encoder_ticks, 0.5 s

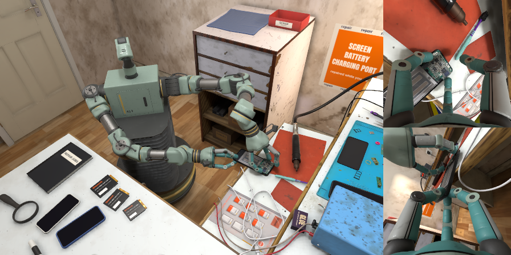R joints 70 -21 -81 57 -139 3 23, 509 439 -1, 26 97 0, 1 0 -100, 2, tips 0 -12 146, 6 5 145, -6 5 146. L joints 117 61 -106 80 -140 101 32, 589 556 38, 38 39 -84, 59 60 54, 63, tips 0 36 146, 37 -18 146, -37 -19 147. Torso joints 42. Camera 1250 248 891, -74 2 -67, 10 99 -8
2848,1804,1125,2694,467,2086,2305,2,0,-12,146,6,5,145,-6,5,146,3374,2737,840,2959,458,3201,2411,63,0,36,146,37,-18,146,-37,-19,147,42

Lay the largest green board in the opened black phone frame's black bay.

2848,1804,1124,2694,467,2086,2305,0,0,-3,142,-3,0,140,3,-3,139,3371,2737,839,2962,456,3203,2419,48,0,36,146,29,-17,145,-30,-17,145,42
